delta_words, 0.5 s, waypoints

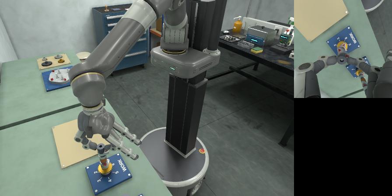R -165 547 468, 0 100 0, 99 0 -11, 25, tips 0 -28 158, 30 125 156, 0 20 160, -30 123 159. Base. Camera 1551, -1 58 82, 100 1 0

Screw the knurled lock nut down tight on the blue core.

R left 1 down 1 cw 9 close 18t500509496i500486511m500489494r500487510 B500500500
